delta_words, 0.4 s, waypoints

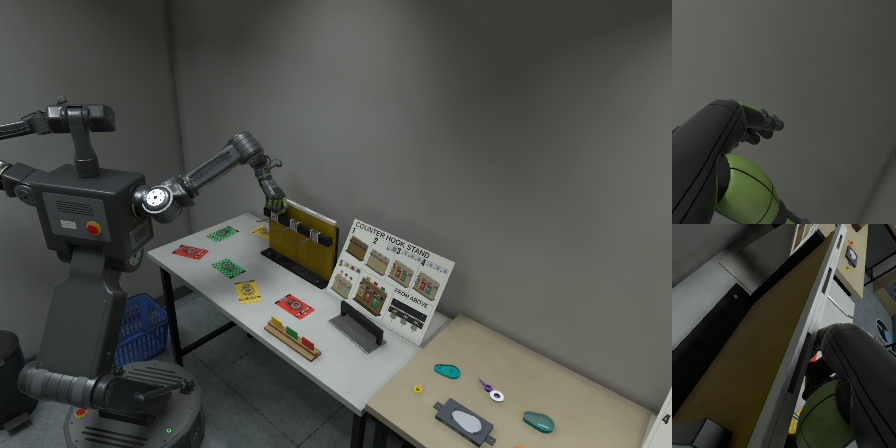R -198 853 1655, -6 99 -9, 76 -1 -64, 20, tips 17 23 107, 17 70 107, 6 45 64, -10 42 57, -22 41 52. L -981 556 1780, 36 51 78, 74 35 -57, 96, tips 15 12 123, 21 -106 124, 4 -106 125, -13 -107 122, -28 -104 102. Base. Camera 1829, 2 47 88, 100 -5 0

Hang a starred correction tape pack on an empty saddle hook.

R left 1 up 10 near 1 open 1t500499498i500501500m500499510r500498508l501498507 L right 0 B500500500
